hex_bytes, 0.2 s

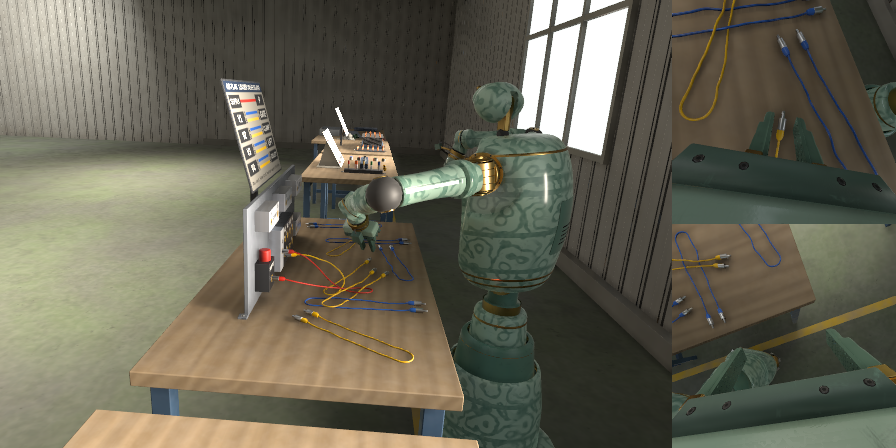R 450 361 1991, -40 91 9, 20 -1 98, 110. L 128 510 1562, 30 80 52, 87 0 -50, 28. Base. Camera 1429, 1 27 96, 100 -4 0

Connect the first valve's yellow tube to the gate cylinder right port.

8008008008008008000007D78038288007EB7DDBF8800800800
